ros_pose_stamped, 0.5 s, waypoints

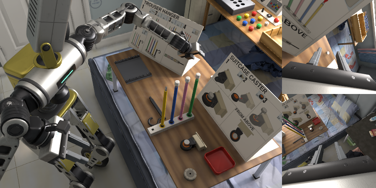R 376 -278 760, 57 30 -77, 48 -88 1, 38. L 483 599 448, 42 57 -71, 83 6 55, 48. Base. Camera 681 -559 1455, -27 59 -76, 91 42 0
right_pose: {position: {x: 0.3762, y: -0.2777, z: 0.7596}, orientation: {x: -0.911, y: -0.233, z: -0.331, w: 0.081}}
right_gripper: {position: 0.0377}
left_pose: {position: {x: 0.4827, y: 0.5987, z: 0.4483}, orientation: {x: -0.568, y: -0.729, z: -0.382, w: 0.008}}
left_gripper: {position: 0.0476}
base: {forward: 0.0000, left: 0.0000, turn_left: 0.000}

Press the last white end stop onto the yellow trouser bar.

right_pose: {position: {x: 0.3762, y: -0.2778, z: 0.7596}, orientation: {x: -0.911, y: -0.233, z: -0.331, w: 0.082}}
left_pose: {position: {x: 0.5332, y: 0.6021, z: 0.4112}, orientation: {x: -0.762, y: -0.507, z: -0.396, w: 0.078}}
